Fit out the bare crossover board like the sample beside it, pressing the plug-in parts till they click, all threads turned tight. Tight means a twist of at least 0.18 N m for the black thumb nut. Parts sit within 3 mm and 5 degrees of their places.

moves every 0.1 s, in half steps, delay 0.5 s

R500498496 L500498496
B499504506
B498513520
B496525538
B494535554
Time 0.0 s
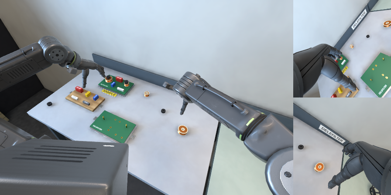C546 R546616353500600500568500574081t513490603i518589604m503590605r489590602l476588586e561560266 L445604377500600500432500426080t513510603i518411604m503410605r489410602l476412586e376576310

B492540563
B492541564
B493536556
B495528542
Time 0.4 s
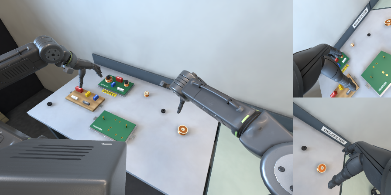C546 R540616356499600500565500576081t513490603i518589604m503590605r489590602l476588586e558560269 L439604377499600500435500424080t513510603i518411604m503410605r489410602l476412586e373576309

B498515524
B504505508
B514499500
B525499498
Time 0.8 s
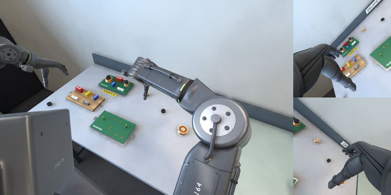C546 R502616376500600500551500586081t513490603i518589604m503590605r489590602l476588586e539560290 L399605379501600500449500414080t513510603i518411604m503410605r489410602l476412586e349576299

B528499500
B520500500
R496500501
hold
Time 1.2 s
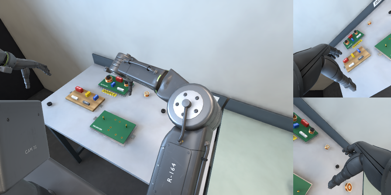C546 R489615380500600500546500589081t513490603i518589604m503590605r489590602l476588586e529560300 L386604377500600500454500411080t513510603i518411604m503410605r489410602l476412586e338576294

hold
hold
hold
hold
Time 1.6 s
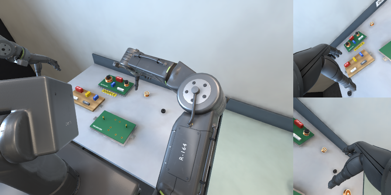C546 R496617390500600499546501589081t513490603i518589604m503590605r489590602l476588586e532561309 L392605387500600499454499411080t513510603i518411604m503410605r489410602l476412586e343576303

hold
hold
hold
hold
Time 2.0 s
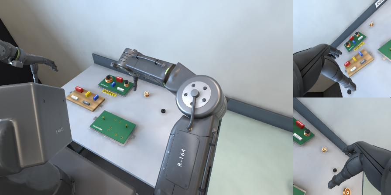C546 R495615387500600500546500589081t513490603i518589604m503590605r489590602l476588586e533560308 L391604384500600500454500411080t513510603i518411604m503410605r489410602l476412586e342576302

hold
hold
hold
Li501500500r500507501l500501501
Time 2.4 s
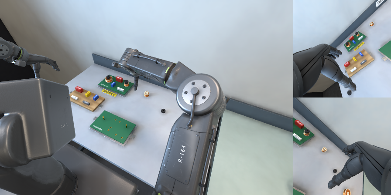C546 R495616389500600500546500589081t513490603i518589604m503590605r489590602l476588586e533560309 L391604386500600500454500411080t513510603i518411604m503410605r489410602l476412586e342576303

Lm501500500r500532497l501517506
Li502500500m502500500r501553476l505544499
Lr502548460l506553476
Lr502525458l504537460
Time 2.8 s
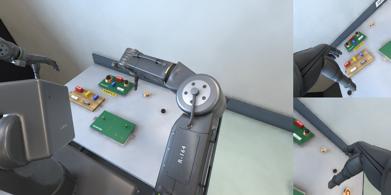C546 R495616389500600500546500589081t513490603i518589604m503590605r489590602l476588586e533560309 L392604386500600500454500411080t513510603i518411604m503410605r489410602l476412586e342576303

Lr500506475l501513465
Lr500500490l500501484
Lr500500496l501500495
R510500492 L510502500t500495501i500508501m500506500l501500498
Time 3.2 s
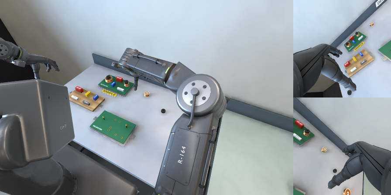C546 R495616388500600500546500589081t513490603i518589604m503590605r489590602l476588586e533560309 L391604385500600500454500411080t513510603i519411604m505410605r491453591l479442591e342576303

R524502483500498500500 L525510506500504500500t500489501i500514501m500511500
R548508470500494500500 L549522517500506500500t500489501i500514501m500512500
R576512456500490500500 L578536528500510500500t500487500i500511500m500512500
R603518441500488500500e598498438 L606552540500514500500t500490500i500504500m500507500
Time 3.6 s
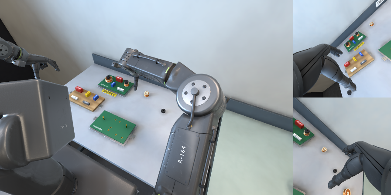C546 R495616389500600500546500589081t513490603i518589604m503590605r489590602l476588586e533560309 L391604386500600500454500411080t513511603i520411604m505410605r491467557l482467552e342576303

R629522427500484500500e615504417 L634564551500518500500t500495500i500504500m500505500
R632524423500484500500e615510409 L638568554502520500500t500496500
R616522430500486500500e599516416 L621560546502516498500t501485499i500508499m500507499r500499498l500500499
R597520442498488500500e578518427 L596552538501512496500t500496500i500501500m500502500r500499500l500500499e554682641
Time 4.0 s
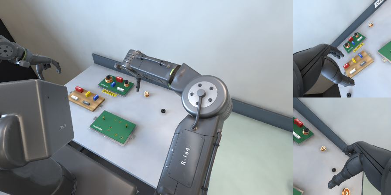C546 R499616386500600500545500590081t513490603i518589604m503590605r489590602l476588586e536560307 L395606387500600500452500412064t513500605i520425606m505421605r492467556l482467550e343576305

R581516449498490500500e564520436 L578544534501508496500t500501500i500499500m500501500l500500501e564662615
R584516447498490500500e562524432 L584542535500510498500r500500501l500500501e574620599
R609520436500486500500e574534410 L614552542502514500500e592584601
R638526423500484500500e583548386 L642564551502518502500e607558600
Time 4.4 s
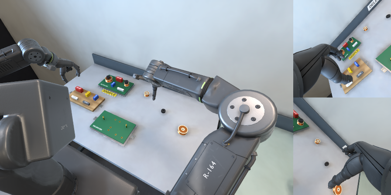C546 R518620376500600501537499593081t513490603i518589604m503590605r489590602l476588586e552560296 L415616395499600499444499417051t513492604i520430606m505428605r492467556l482467550e345582325

R657530412500482502500e583560369 L663576559502520500500t500501500e616538596
R662532407498480502500e574570361 L668580563504522501500e619516588
R661534405498480500500e560576362 L668584564504522501500e626508580
R661534405500480500500e548590367 L664586566504522501500e636516572
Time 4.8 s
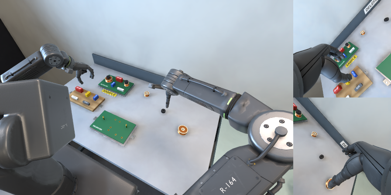C546 R529622370500600500532500595081t513490603i518589604m503590605r489590602l476588586e564563285 L425622400501600499441500420046t513489604i520431605m505430605r492466555l482467550e353607344

R661534405500480500500e534592376 L664586566502522500500e648526560
R663536405500480500500e521586388 L661588567502522498500
R665536406498480498500e509572404 L662588565502522498500
R663536405498480498500e503558425 L654588563502520498500
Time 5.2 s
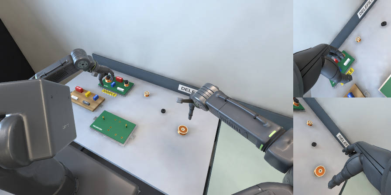C546 R555627356499600500522500597081t513490603i518589604m503590605r489590602l476588586e576571266 L452635411500600499432499427048t513491605i520430605m505430605r492466556l482467550e370615359

R658538407498480498500e499546442 L637582556502518498500
R651536411500480498500 L615574546502514498500
R635536420500482498500 L584562535502512498500
R613532433500486498500 L556548525
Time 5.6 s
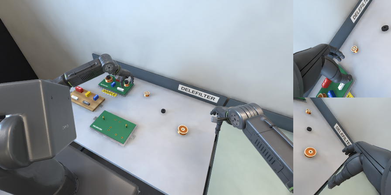C546 R579633342499600500512500599081t513490603i518589604m503590605r489590602l476588586e583585246 L477648421499600499423499436049t513491605i520430605m505430605r492466556l482467550e392617369

R583528449500488498500 L528530514502504498500
R557522466
R529514480 L500506502
hold
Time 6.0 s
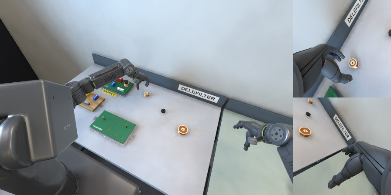C546 R604639328499600500502500600081t513490603i518589604m503590605r489590602l476588586e583593234 L498660430499600499417499444049t513491605i520430605m505430605r492466556l482467550e418621372

R503500495
hold
hold
hold
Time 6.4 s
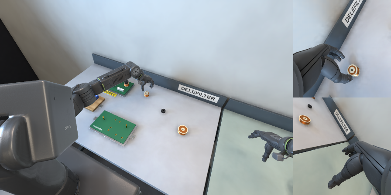C546 R618643320499600500495499600081t513490603i518589604m503590605r489590602l476588586e583596233 L504665432499600500416499446049t513491605i520430605m505430605r492466556l482467550e429621370

hold
hold
R494496501 L494498499
L494496499
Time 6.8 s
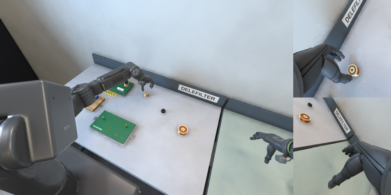C546 R619644319500600500495500600081t513490603i518589604m503590605r489590602l476588586e583597233 L504665432499600500416499446049t513491605i520430605m505430605r492466556l482467550e429622370

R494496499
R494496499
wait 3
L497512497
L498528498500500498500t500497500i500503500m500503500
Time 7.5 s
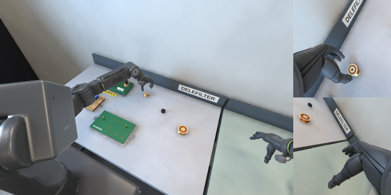C546 R619644320500600500495500600081t513490603i518589604m503590605r489590602l476588586e583597233 L504665432499600500416499446049t513491605i520430605m505430605r492466556l482467550e429622370

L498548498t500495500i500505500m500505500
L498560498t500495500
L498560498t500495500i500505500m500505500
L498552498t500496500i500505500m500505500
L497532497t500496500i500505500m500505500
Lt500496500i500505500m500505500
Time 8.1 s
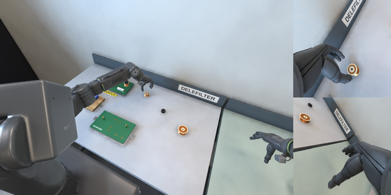C546 R619644319500600500495500600081t513490603i518589604m503590605r489590602l476588586e583597233 L504666432500600500416500446048t513491605i520430605m505430605r492466556l482467550e429622370

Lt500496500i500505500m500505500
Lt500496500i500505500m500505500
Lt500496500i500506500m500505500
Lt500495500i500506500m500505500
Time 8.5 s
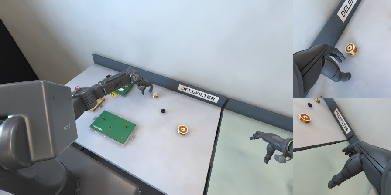C546 R619644320500600500495500600081t513490603i518589604m503590605r489590602l476588586e583597233 L504675432500600500416500446036t513485605i520437605m505437605r492466556l482467550e430626369

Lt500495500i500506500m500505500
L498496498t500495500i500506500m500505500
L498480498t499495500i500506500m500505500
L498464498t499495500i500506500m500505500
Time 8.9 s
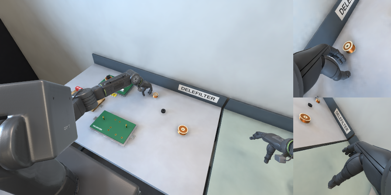C546 R619644319500600500495500600081t513490603i518589604m503590605r489590602l476588586e583597233 L504677432500600500416500446025t513481605i520443605m505443605r492466556l482467550e431627368

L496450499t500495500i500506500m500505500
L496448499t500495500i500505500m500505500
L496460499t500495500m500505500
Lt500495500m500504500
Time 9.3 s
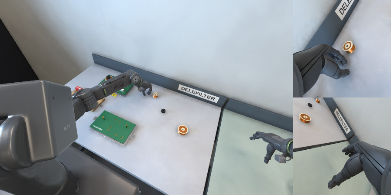C546 R619644320500600500495500600081t513490603i518589604m503590605r489590602l476588586e583597233 L504677432500600500416500446014t513476605i520450606m505449605r492466556l482467550e431627368

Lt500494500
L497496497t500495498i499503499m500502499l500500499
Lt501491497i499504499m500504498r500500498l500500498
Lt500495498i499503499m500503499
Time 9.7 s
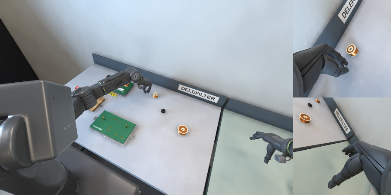C546 R619644320500600500495500600081t513490603i518589604m503590605r489590602l476588586e583597233 L504672432500600500416500446002t513470605i520456606m505454605r492466556l482467550e429625369

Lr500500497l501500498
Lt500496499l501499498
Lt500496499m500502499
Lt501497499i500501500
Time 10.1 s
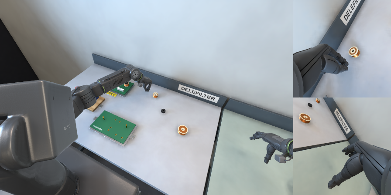C546 R619644319500600500495500600081t513490603i518589604m503590605r489590602l476588586e583597233 L504669432500600500416500446000t513466605i520458606m505458606r492466556l482467550e429624370

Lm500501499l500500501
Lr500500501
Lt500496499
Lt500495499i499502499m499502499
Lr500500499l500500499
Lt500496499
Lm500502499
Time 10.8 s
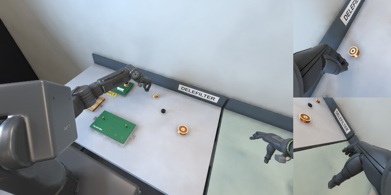C546 R619644320500600500495500600081t513490603i518589604m503590605r489590602l476588586e583597233 L504669432500600500416500446000t513466605i520458605m506458605r492466552l482466548e429624370

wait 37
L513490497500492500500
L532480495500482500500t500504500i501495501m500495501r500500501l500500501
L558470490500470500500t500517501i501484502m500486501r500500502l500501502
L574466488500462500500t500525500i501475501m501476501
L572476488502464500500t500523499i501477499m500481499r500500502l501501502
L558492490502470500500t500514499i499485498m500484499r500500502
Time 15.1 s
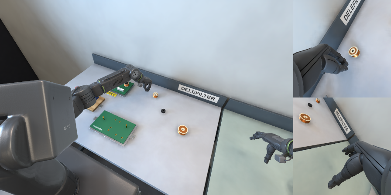C546 R619644320500600500495500600081t513490603i518589604m503590605r489590602l476588586e583597233 L504669432500600500416500446000t512465605i520458605m505458605r492466552l482466547e429624370

L534500493502480498500
hold
hold
hold
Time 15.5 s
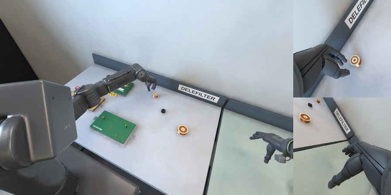C546 R619644319500600500495500600081t513490603i518589604m503590605r489590602l476588586e583597233 L513665431500600499425500434028t512482606i521440607m506441607r492466554l482467549e435621369

L497500497500500500500
hold
hold
L497512497
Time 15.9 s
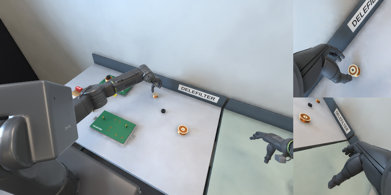C546 R619644320500600500495500600081t513490603i518589604m503590605r489590602l476588586e583597233 L519665430500600500433500426048t512491605i520430605m506431605r492466555l482468550e443620366

L497526495t500497500i500503500m500503500
L497546495t500495500i500505500m500505500
L495560495i500505500m500505500
L495560495500500502500t500495500i500505500m500505500
L495552495t500496500i500505500m500505500
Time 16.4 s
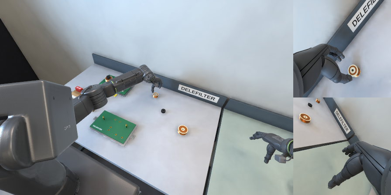C546 R619644319500600500495500600081t513490603i518589604m503590605r489590602l476588586e583597233 L519665430500600500433500426049t512492605i520430605m506430605r492466556l482468550e444620366

L497534497t500496500m500505500
Lt500496500i500505500m500505500
L497504497t500496500i500504500m500505500
Lt500500499i500504500m500501500
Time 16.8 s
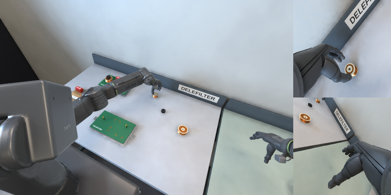C546 R619644319500600500495500600081t513490603i518589604m503590605r489590602l476588586e583597233 L519671430500600500433500426041t512488605i520434605m505434605r492466556l482468550e445622365

Lt501495499i500501500m500502499
Lt501489498i500503499m500504498r500500498l500499499
Lt502483497i499505499m500507498l500500498
L497496497i499506499r500500497
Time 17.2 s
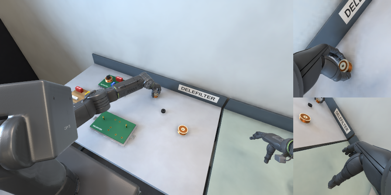C546 R619644320500600500495500600081t513490603i518589604m503590605r489590602l476588586e583597233 L519677430499600500433499426032t512484605i520439605m505440606r492466556l482468550e447624363

L497480497t501484497i499507499m499508498l501500498
L496462499i499508498r500500498l501500498
L496448499r500500498
L497446497m500508497r500500498l500500498
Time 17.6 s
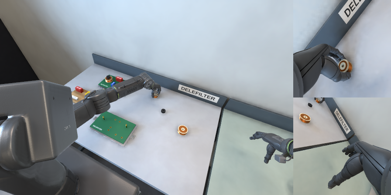C546 R619644320500600500495500600081t513490603i518589604m503590605r489590602l476588586e583597233 L519678430499600500433499426031t513484604i520440605m505441605r492466555l482468550e447624364

L497458497
Lr500500498l500500498
hold
hold
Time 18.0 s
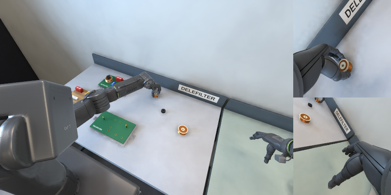C546 R619644320500600500495500600081t513490603i518589604m503590605r489590602l476588586e583597233 L519676430499600500433499426029t513482605i520440605m505441605r492466552l483467547e446624364

Lt500484496r500499498l500499499
hold
L495496495
L489488485500504498500
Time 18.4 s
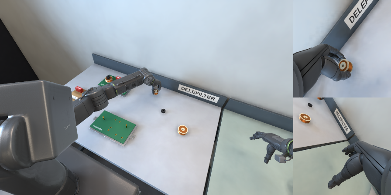C546 R619644319500600500495500600081t513490603i518589604m503590605r489590602l476588586e583597233 L519669430499600500433499426029t513483605i520441605m505442605r492466550l482467545e445622365

L481480473500508498500
L464470449500518498500r499499499l500499499e416512526
L447466425498526500500e390514526
L428466393498536500500e365516525
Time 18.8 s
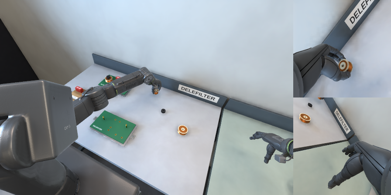C546 R619644320500600500495500600081t513490603i518589604m503590605r489590602l476588586e583597233 L519669430499600500433499426029t512483605i520441605m505441605r492466548l482466544e445621365

L414468370498542500500e353518514
L404470353498548500500e349512505
L399474346498552502500
L396480341498554502500
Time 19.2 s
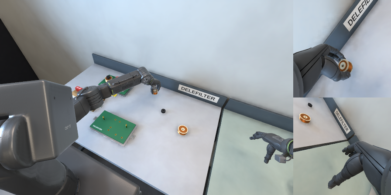C546 R619644320500600500495500600081t513490603i518589604m503590605r489590602l476588586e583597233 L516666426500600501429500429029t512483605i520441605m505441605r492465548l482466543e438623368

L397484339498554502500
L396490341498554502500
L399496346496552501500
L410506363496548501500
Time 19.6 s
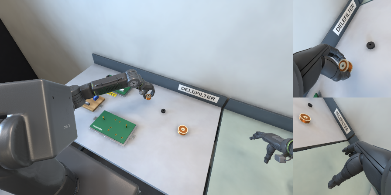C546 R619644320500600500495500600081t513490603i518589604m503590605r489590602l476588586e583596233 L504661407501600501416501446029t512483605i520441605m505441605r491465547l482465543e416625371

L422516382496540501500
L444524413498530502500
L460528440498520502500
L479522467498512502500
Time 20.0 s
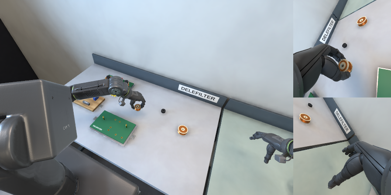C546 R619644319500600500495500600081t513490603i518589604m503590605r489590602l476588586e583596233 L489659383501600501404501471029t512483605i520441605m505441605r491465547l482465543e395626368

L489514483
hold
hold
hold
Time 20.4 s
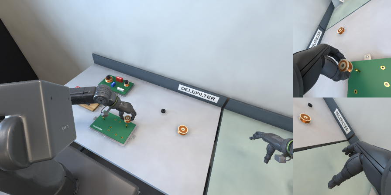C546 R619643319500600500495500600081t513490603i518589604m503590605r489590602l476588586e583596233 L478661366500600500400500491029t512483605i520441605m505441605r491465547l482465543e381625362

hold
hold
hold
hold
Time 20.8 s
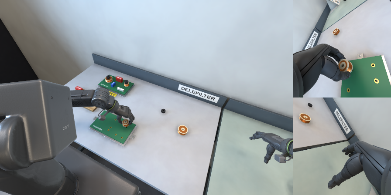C546 R619644320500600500495500600081t513490603i518589604m503590605r489590602l476588586e583596233 L476664363500600500400500495029t512483605i520441605m505441605r491465547l482465543e378626361

hold
L500500502
L501502504502500500500
L501504504
L500504502
L498506500
L498508500
L498512500
L498516500
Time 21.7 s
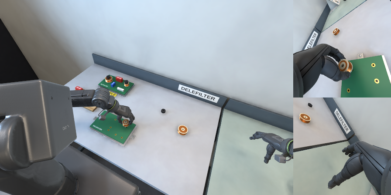C546 R619644320500600500495500600081t513490603i518589604m503590605r489590602l476588586e583596233 L476664364499600500400499495029t512483605i520441605m505441605r491465547l482465543e379626361

L498522500
L498526500
L498528500
L497526497
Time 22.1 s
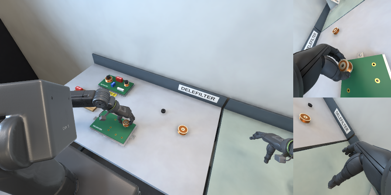C546 R619644320500600500495500600081t513490603i518589604m503590605r489590602l476588586e583596233 L476665364499600500400499495029t512483605i520441605m505441605r491465547l482465543e379626361

L498522498
L498516500
L498510500
hold
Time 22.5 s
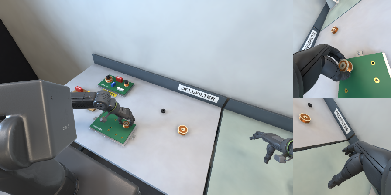C546 R619644320500600500495500600081t513490603i518589604m503590605r489590602l476588586e583596233 L476669364499600500400499495029t512483605i520441605m505441605r491465547l482465543e379628361

L498502500
hold
hold
Lt501488498i499506499m500505499r500499500
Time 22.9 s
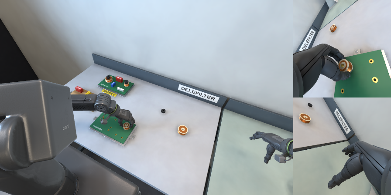C546 R619644320500600500495500600081t513490603i518589604m503590605r489590602l476588586e583596233 L476672364499600500400499495029t512483605i520441605m505441605r491465547l482465543e379629360

Lt500496500i500502500m500502500
Lt500501500i500499500m500499500r500501500
Lt500501500i500499500m500499500r500501500
Lt500502500i500498500m500498500
Lt500502500i500497500m500498500
Lt500505500i500494500m500494500r500500501l500500501
Lm500493500l501502502
Li500496500r500501505l500501504
Lt501501500r500501504l500501503
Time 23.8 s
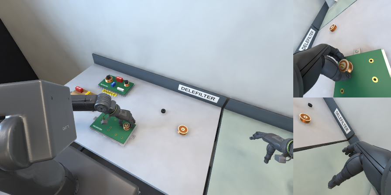C546 R619644320500600500495500600081t513490603i518589604m503590605r489590602l476588586e583596233 L476673364499600500400499495033t512485605i520439605m505440606r491465547l482465543e379629360

hold
Lr500500502l500500501
Ll500500501
Lr500500502
L498496498r500500502l501500501
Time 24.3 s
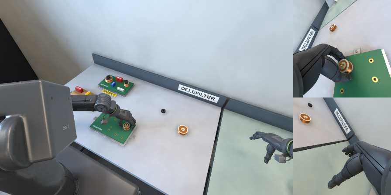C546 R619644320500600500495500600081t513490603i518589604m503590605r489590602l476588586e583596233 L476673364499600500400499495043t512489605i520433605m505433606r492466549l482467545e379629360

L498482498l501500501e501486506
L498466498r500500502l501500501
L504450499l500500501
L519444498t500502500i500497500m500497500l500500501
L550448497t500508500i500491500m500492500l500500501
L582456498t500511500i500489500m500489500l500500501
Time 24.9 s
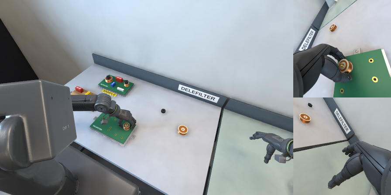C546 R619644320500600500495500600081t513490603i518589604m503590605r489590602l476588586e583596233 L476673364499600500400499495044t513489605i520433605m505432606r492466554l482467548e379629360

L620470496
L644480496
L663492494500500498500
R498498498 L674498492
